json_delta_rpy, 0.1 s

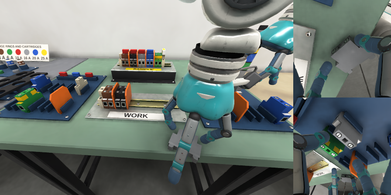R 487 -228 78, -1 34 -94, -100 -5 -1, 50, tips 0 -32 123, 97 0 108, 0 32 123, -97 0 108. L 311 -56 19, 0 0 -100, -39 -92 0, 49, tips 0 31 123, 96 0 109, 0 -31 123, -96 0 109. Base. Head 7 36. Camera 164 11 206, 80 10 -59, 13 -99 0

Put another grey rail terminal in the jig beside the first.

{"left": {"position": {"x": 0.0, "y": 0.6, "z": -3.1}}}
